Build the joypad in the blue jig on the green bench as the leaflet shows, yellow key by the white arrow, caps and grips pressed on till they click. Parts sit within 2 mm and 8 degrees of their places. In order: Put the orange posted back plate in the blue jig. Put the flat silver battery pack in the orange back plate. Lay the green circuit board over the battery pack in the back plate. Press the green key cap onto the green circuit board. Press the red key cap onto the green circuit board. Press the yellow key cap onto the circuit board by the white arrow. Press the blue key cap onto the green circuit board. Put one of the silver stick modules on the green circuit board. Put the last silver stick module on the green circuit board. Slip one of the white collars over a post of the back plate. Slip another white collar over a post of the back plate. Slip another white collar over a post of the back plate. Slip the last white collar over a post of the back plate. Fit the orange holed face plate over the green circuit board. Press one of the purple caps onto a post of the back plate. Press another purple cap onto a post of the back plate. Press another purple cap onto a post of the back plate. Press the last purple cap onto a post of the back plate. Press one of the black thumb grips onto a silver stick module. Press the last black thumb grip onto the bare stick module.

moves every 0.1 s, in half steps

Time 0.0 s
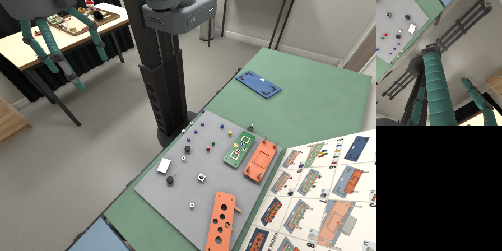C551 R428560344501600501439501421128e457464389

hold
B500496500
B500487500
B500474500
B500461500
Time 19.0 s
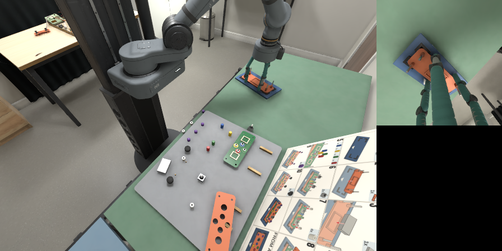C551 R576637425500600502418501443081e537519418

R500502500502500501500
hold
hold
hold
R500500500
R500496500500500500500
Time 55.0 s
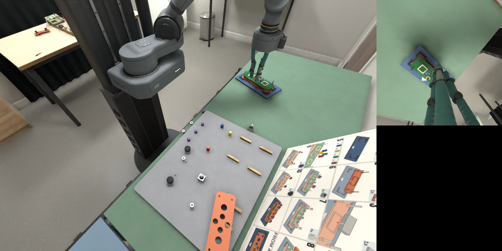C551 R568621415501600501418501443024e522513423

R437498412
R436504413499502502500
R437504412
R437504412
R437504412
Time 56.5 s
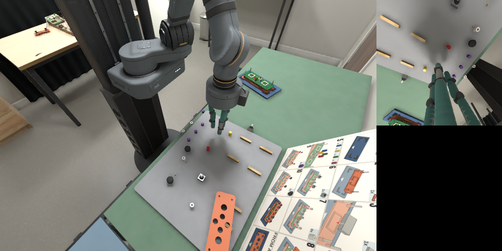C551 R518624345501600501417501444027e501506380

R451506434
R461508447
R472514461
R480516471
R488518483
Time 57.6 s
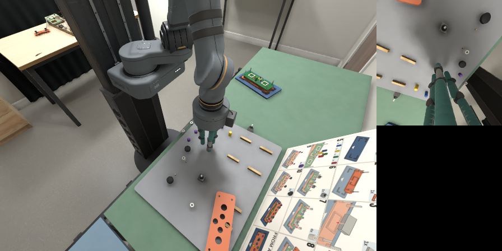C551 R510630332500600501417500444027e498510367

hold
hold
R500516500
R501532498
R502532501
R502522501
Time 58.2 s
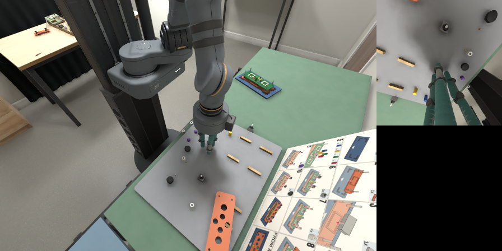C551 R510635332500600501417500444027e499512364

R500512500e502510496
Re500506500
hold
R500500500500500500479
hold
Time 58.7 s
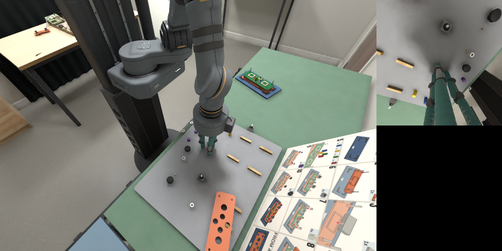C551 R510636332500600501417500444027e499513363

hold
hold
hold
hold
hold
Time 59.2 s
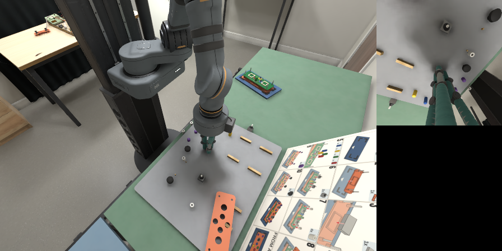C551 R510636332500600501417500444011e499513363

hold
R501478503
R505456509500496500500
R520452533502490501500
R539462558502482501500
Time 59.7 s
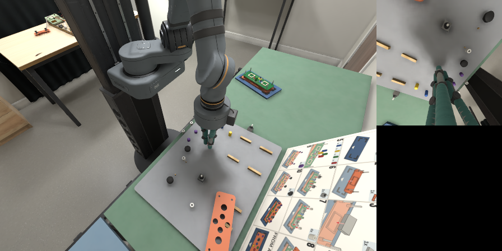C551 R511629335500600501419501441011e499509369

R555476576500476500500
R561488588500472500500
R560494589500472500500
R560494589502472501500
R562494590503472499500
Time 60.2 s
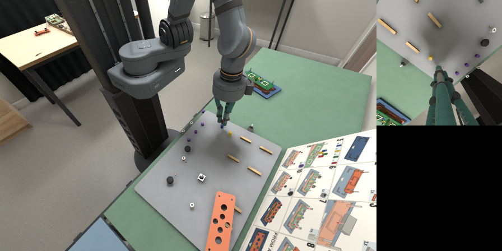C551 R527625358499600500436500423011e505505387

R562494590503472499500
R562494590503472499500
R562492590501472498500
R560494589501472498500e517506559
R560494589501474498500e517508559
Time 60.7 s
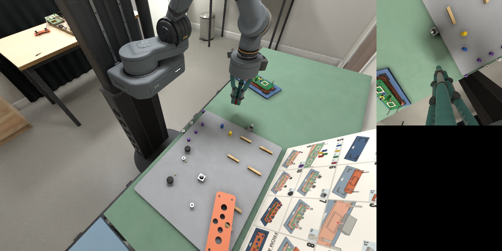C551 R543623382499600500458500409011e510505403

R560494589503482499500
R562492590503488499500
R563494588
R561494588
R560494589
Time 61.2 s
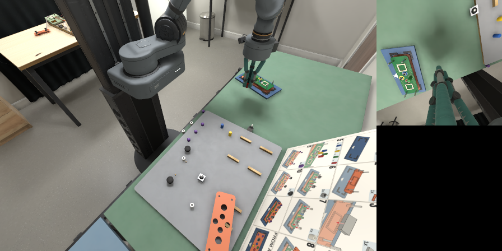C551 R559622406499600501468500405011e517509416

R559494587
R555496581
R547498570
R537502554
R530506540
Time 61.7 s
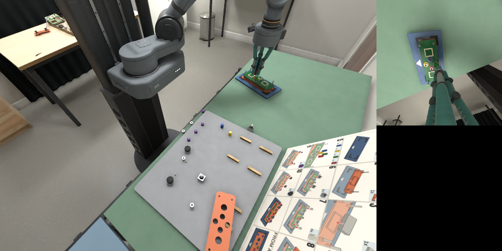C551 R572621426499600500467500405011e525514427

R521514527
R513522519
R507524510
R501522503
R501512498
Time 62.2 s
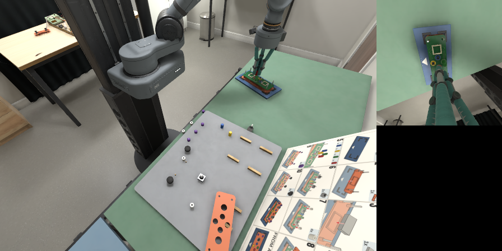C551 R576626431499600501467501405011e528518429

hold
hold
hold
R500502500
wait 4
R500502500
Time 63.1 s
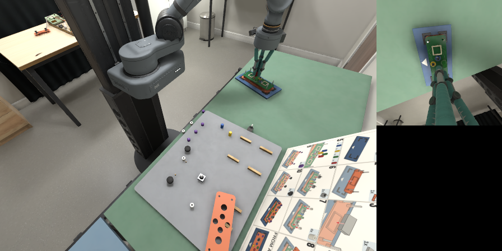C551 R576627430499600501467501405011e529518429

R500506500
R498508499
R500508500
R500510500
R500510500
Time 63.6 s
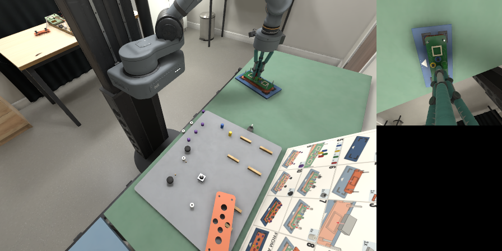C551 R576629430499600501467501405011e530519429

R500510500
R500512500
R500516500
hold
R498510499
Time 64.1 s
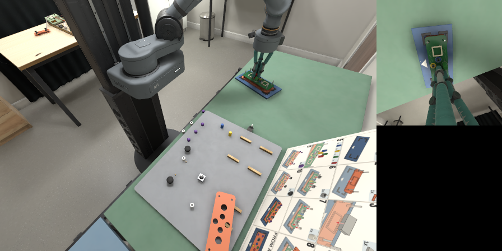C551 R576629430500600501467501405011e530519429

R500506500
R498502499
hold
R498500499
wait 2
R500500500500500500510
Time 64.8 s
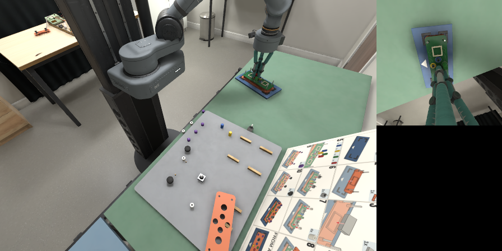C551 R576629430500600501467501405011e530519429

R500500500500500500509
hold
hold
R500500500
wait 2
R499478497
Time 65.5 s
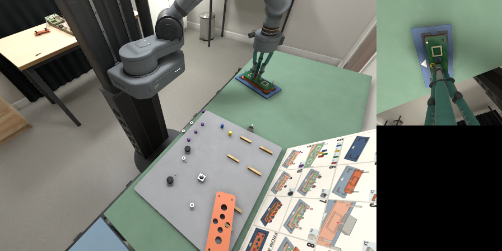C551 R576629430500600501467501405020e530519429

R493458490
R478458461
R463474428500500500507e467474467
R454490408499502502500
R450500404
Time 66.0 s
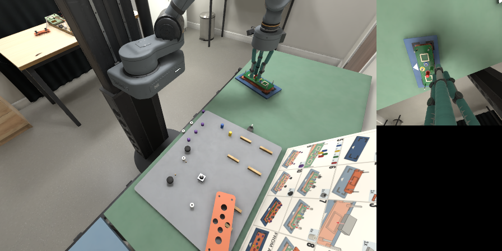C551 R569621417500600501467501406024e522512422

R449504401
R447504401
R446504402
R448506403
R449506401497502501500
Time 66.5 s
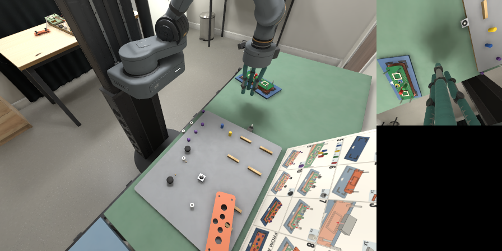C551 R555623391500600501467501406027e516508407

R449506401
R446504402
R448504403
R451504405
R452506412
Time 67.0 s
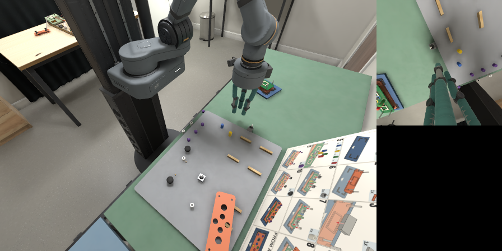C551 R541624365500600501466501406027e511507391

R458508423
R467510438e492510461
R476512456e496512472
R483516470
R491520481
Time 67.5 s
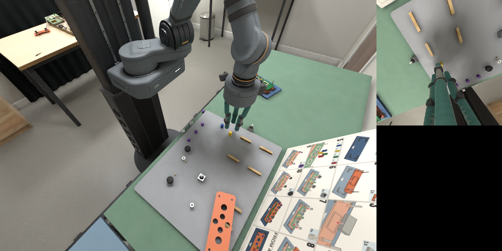C551 R533627350500600501466501406027e509509380

R495520491
R499512497
hold
hold
hold
hold
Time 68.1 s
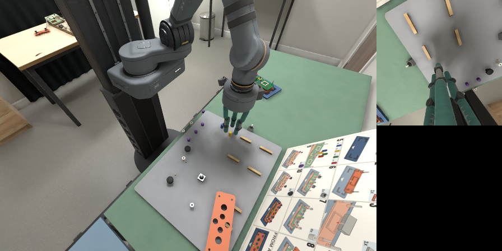C551 R533630349500600501466500406027e510510378

R499518502
R500532500
R500532500
R501524498
hold
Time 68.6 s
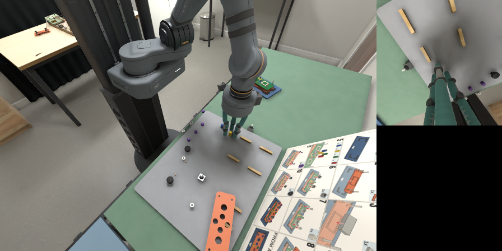C551 R533636349500600501466501406027e512514375

R500504500
hold
R500500500500500500479
hold
hold
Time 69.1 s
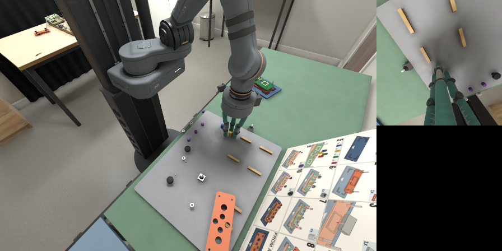C551 R533636349500600500466500406021e513514375

hold
hold
hold
hold
hold
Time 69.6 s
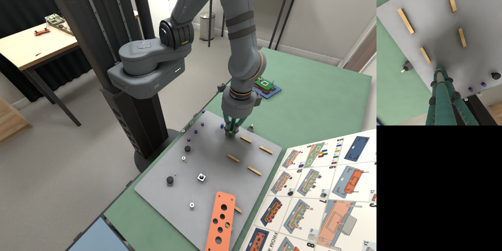C551 R533636349500600500466500406011e512514375

R499478502
R503456508500498500500
R520452533500490500500
R537462559500480500500
R551476581499474502500
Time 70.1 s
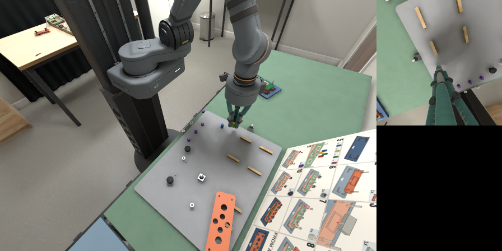C551 R535628353500600500471500404011e511509384

R556486590502472501500
R557490592502470501500
R557492590501470498500
R557492592501470498500
R557492592503470499500
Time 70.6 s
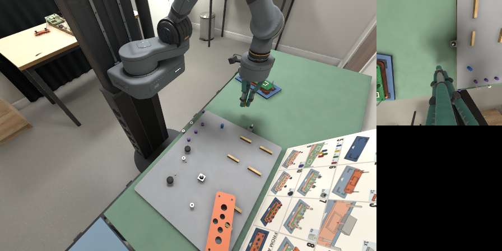C551 R551624380499600500500500400011e516508400

R557492592503470499500
R557492592501470498500
R557492592501472498500e519514555
R555492591501474498500
R555492591501484498500
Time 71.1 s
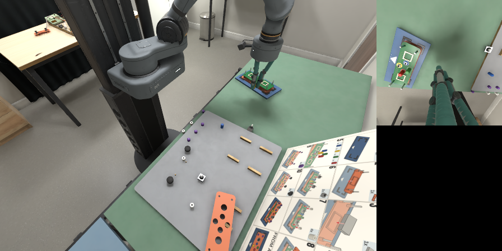C551 R566622404499600500527500404011e522511414

R554492589
R550494583503500499500
R545498574
R536502556
R527506541
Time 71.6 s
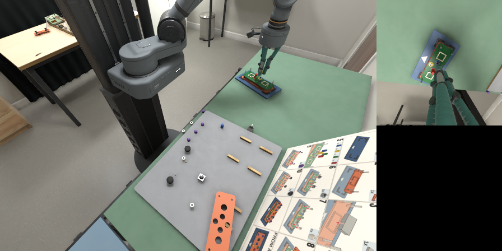C551 R579621425499600500529500404011e529516425

R518514528
R511520518
R507524510
R503522503
R500514500
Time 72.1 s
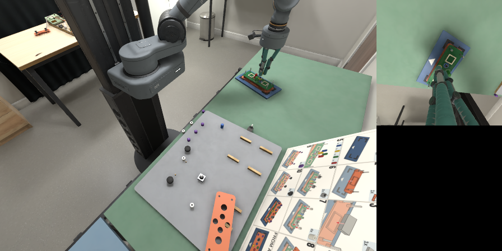C551 R581626430500600501529501404011e533520427

hold
hold
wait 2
R500502500
R500504500
R500506500
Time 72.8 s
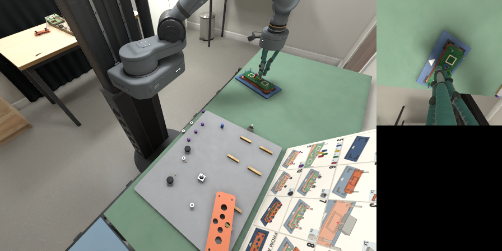C551 R582627429500600501529501404011e533520427

R501506498
R501506498
R500508500
R500510500
R500510500
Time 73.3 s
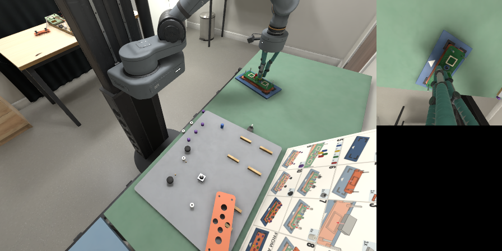C551 R582629429500600501529501404011e534521427

R500510500
R500514500
hold
R500510500
R500506500
R500502500
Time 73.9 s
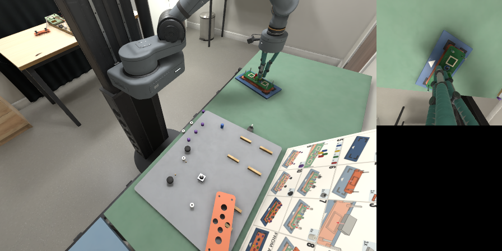C551 R582629429500600501529501404011e534521427

R500500500
hold
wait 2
R500500500500500500510
R500500500500500500508
hold
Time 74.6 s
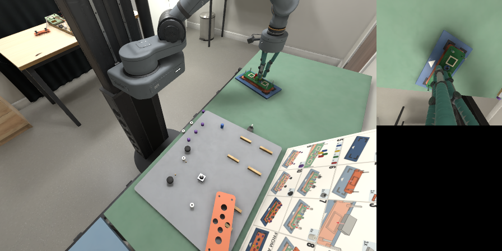C551 R582629429500600501529501404017e534521427

hold
hold
hold
R496478498
R491458491
R474458466
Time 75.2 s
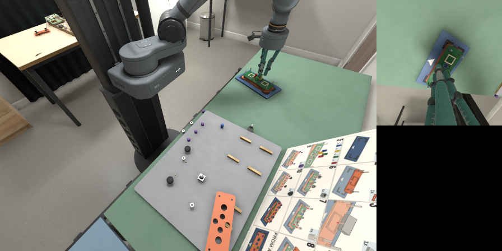C551 R581625429500600501529501404019e531519426

R453472439500500500507
R439488421e459468466
R433500416499502502500
R431506415
R434506414
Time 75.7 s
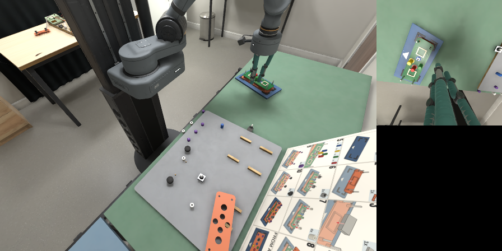C551 R565622409501600501528501404026e521510417

R434506414
R432506414
R432506414
R432506414
R431504415
